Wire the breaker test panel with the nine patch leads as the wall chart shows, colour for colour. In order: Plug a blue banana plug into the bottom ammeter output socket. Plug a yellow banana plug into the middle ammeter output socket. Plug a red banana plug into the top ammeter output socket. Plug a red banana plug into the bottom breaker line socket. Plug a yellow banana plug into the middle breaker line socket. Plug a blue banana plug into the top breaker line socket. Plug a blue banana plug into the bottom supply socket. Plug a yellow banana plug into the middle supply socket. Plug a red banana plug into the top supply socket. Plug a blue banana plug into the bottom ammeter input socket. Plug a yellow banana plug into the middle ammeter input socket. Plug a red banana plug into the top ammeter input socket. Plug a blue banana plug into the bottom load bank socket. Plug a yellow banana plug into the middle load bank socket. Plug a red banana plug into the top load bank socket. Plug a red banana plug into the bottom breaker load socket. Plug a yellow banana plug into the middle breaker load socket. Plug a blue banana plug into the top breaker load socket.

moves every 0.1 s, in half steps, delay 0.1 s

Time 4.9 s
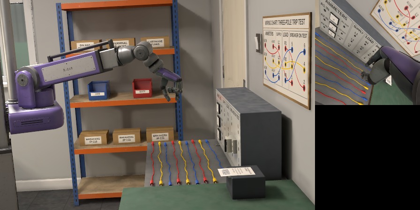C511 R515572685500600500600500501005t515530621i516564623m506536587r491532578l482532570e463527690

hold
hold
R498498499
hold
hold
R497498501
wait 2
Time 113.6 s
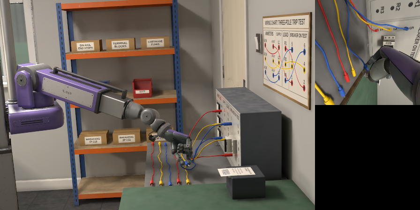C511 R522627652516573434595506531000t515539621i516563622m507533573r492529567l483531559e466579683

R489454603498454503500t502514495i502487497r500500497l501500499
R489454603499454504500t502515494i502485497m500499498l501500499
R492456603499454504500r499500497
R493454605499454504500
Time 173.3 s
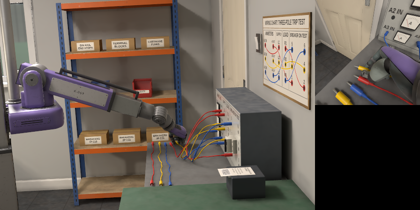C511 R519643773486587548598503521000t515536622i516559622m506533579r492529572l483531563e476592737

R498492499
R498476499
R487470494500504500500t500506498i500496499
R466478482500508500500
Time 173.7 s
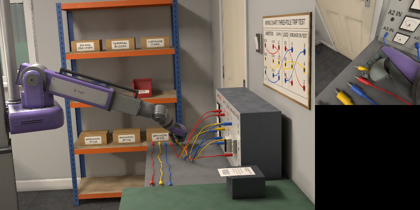C511 R518640773487587548598504520000t515536622i516559622m506533579r492530571l483531563e475589737

R457492479500510500500
R464502481500508500500
R479506488500506500500
hold
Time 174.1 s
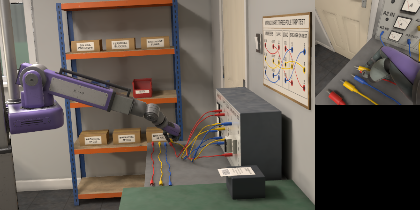C511 R512640769490587549599503514000t515536622i516559622m506533579r492530571l483531563e466588735

hold
hold
R498504499
R498506499
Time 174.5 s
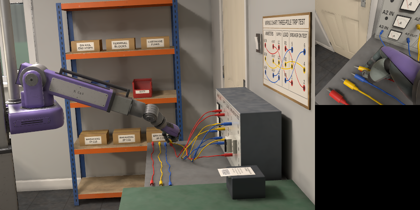C511 R511640769490587549599504514000t515536622i516559622m506533579r492530571l483531563e466588735

Rt501504499r500500499l501501501
R500504500t501503499i501497499m500501501r500501500l500501502
Rr500500501
Ri500498500m500501502r500500501l500500503
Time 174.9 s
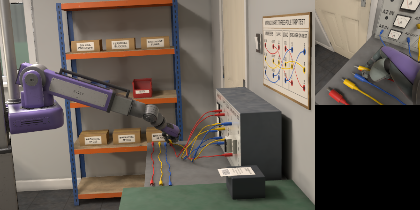C511 R511641769490587549599503514000t516536622i517559621m506534579r492530572l482531564e466589735

Rt500503500m500500502r500500501
Rm500500502r500500501l500500503
R498504499t499502500m500501502r499500501
Rm500501502
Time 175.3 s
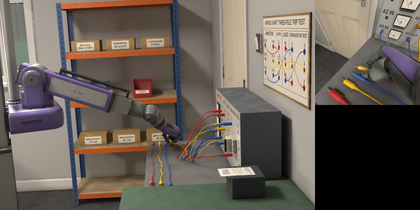C511 R511641769490587549599504514000t516535623i516559622m506534582r492530574l482531566e466589735

Rt500503499r500500501
Ri500498500l501501501
hold
Rl501501501
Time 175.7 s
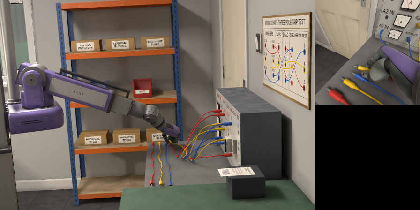C511 R511641769490587549599504514000t516535623i516559622m506535583r492530575l482532567e466589735

Rt500505498i501497499m500500501
Rt500510497i501492498m500500499r500500498l501500500
Rt501515495i502486496m500499496r500499496l501499497
Rt501516494i502484495l501499496
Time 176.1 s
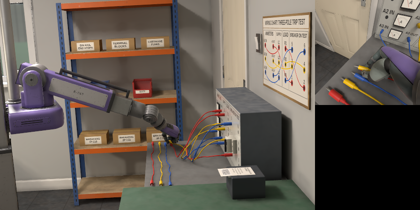C511 R511641769490587549599504514000t516536622i516559622m506535582r492530574l483531566e466589735

R501500498500502500500m500499496r500499496l501499496
R504490501502510501500t501517493m500499496r500499496l501500496
R509480501502520501500m500499496r500499496l501500496
R515468503502534501500t502514494i502488496m501499496r500499496l501500497
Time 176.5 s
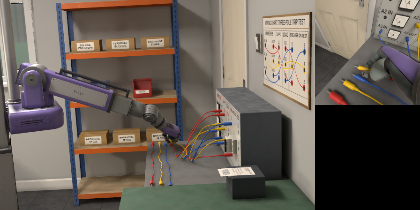C511 R512639769493586550600504507000t515536622i516558622m506533577r492529569l483531561e465588736

R519460503501542503500t501509497i501492498m501499496r500499496l501500497
R526458505502546504500t501508497i501492498m500499496r500500497
R530462505502548504500t501509497i501490498
R534466506502548504500t502511496i502489497m500500498r499501498
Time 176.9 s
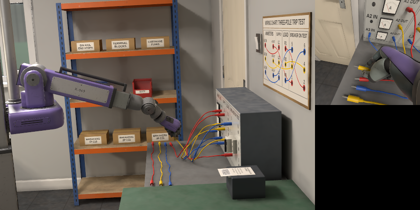C511 R518631770506586551597507476000t515536622i516559622m507532572r492528566l484531558e463581743

R536468507502546504500t502514495i502488496
R539466506502548504500t502515494i502487496m500500499r500501498
R538468508501548503500t502517493i503485495m500500499r500501497
R538468508501548503500
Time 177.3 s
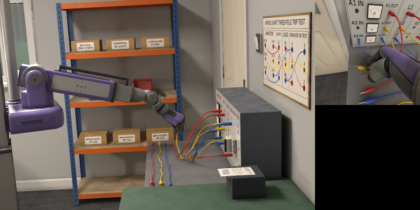C511 R526625772521585548583511445000t516536622i517559622m507532571r492529565l483531557e467575753

R538468508501548503500t501516494i502485495
R541466508502550504500t502515494
R541470508502548504500
R542474506502548504500
